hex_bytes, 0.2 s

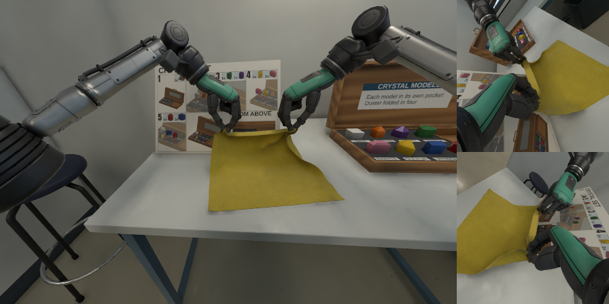R 170 157 390, 0 100 9, -98 -1 19, 0, tips 14 43 122, 23 54 125, 6 55 125, -10 43 56, -22 42 51. L -16 156 404, -1 100 8, -100 -1 1, 0, tips 16 -42 122, 23 -55 125, 5 -53 123, -10 -43 56, -22 -42 51. Base. Head 6 5. Camera 267, -2 51 86, 100 5 0

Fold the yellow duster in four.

8357F57EC800800800FFB8008008008008008008008008008008008008008008008487F27F47FE81E7E5FFF800800800800800800800800800800800800800800800800800800800800
